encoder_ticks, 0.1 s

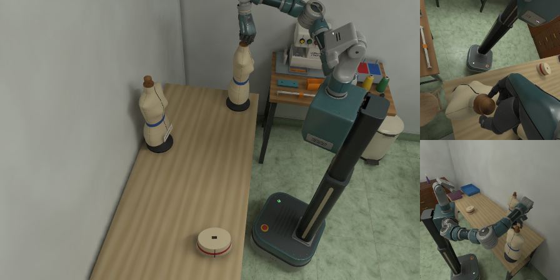R joints 119 41 -104 69 121 -111 -122, 559 -256 1238, 34 -17 -93, -82 43 -38, 24, tips 15 20 124, 15 74 125, 6 43 74, -10 40 66, -21 39 60. Torso joints 756. Base. Camera -1 988 2113, 33 -54 -78, -85 -52 0
3403,2519,867,2835,3425,786,665,24,15,20,124,15,74,125,6,43,74,-10,40,66,-21,39,60,756,0,0,2048

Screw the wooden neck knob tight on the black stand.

3439,2506,805,2848,3417,764,378,24,14,20,124,15,74,125,6,44,74,-10,40,66,-21,39,60,756,0,0,2048
